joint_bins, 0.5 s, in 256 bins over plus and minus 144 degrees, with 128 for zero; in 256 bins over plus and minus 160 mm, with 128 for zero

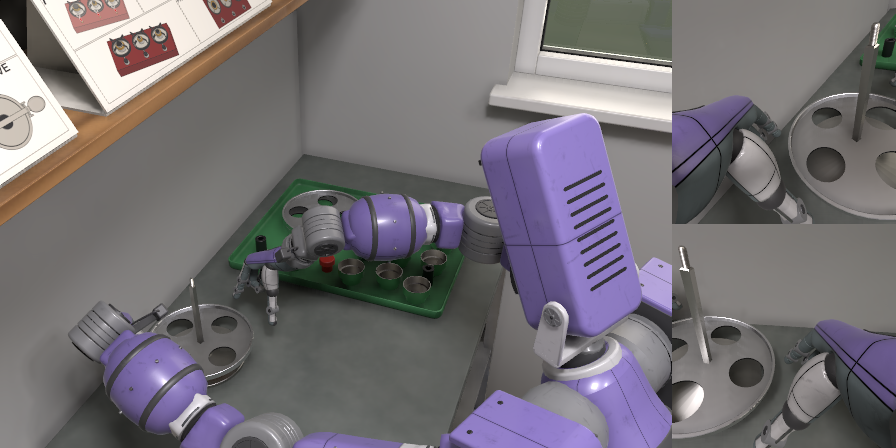R joints 127 8 -88 64 -113 60 -109, 687 98 71, 1 35 -94, 100 -2 0, 63, tips 15 -8 124, 17 97 127, 6 44 74, -10 40 66. L joints 111 34 -32 40 69 -79 -11, 713 316 70, -7 -33 -94, -98 20 0, 66, tips 15 8 124, 15 -102 125, 6 -44 74, -10 -40 66. Torso joints 305. Base. Camera -144 713 952, 58 -58 -57, -71 -70 0

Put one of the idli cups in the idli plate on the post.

131 144 126 151 116 125 132 121 128 136 128 128 122 128 128 128 128 128 128 128 125 138 128 150 131 121 138 175 128 128 128 128 128 129 128 128 128 128 128 128 127 128 128 128
